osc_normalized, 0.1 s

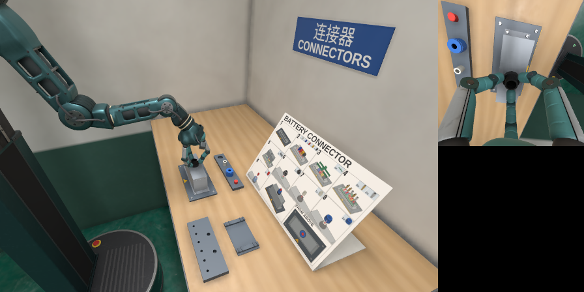R 518 -16 901, 0 -1 -100, -97 23 0, 30, tips 0 -23 152, 21 12 153, -20 12 152. Base. Camera 465 -704 1432, 18 81 -56, 97 -23 -2

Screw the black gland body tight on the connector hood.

[0.000, 0.000, 0.000, 0.000, 0.000, 0.000, 0.59, 0.000, 0.000, 0.000, 0.000, 0.000, 0.000, 0.000, 0.000, 0.000, 0.000, 0.000, 0.000]
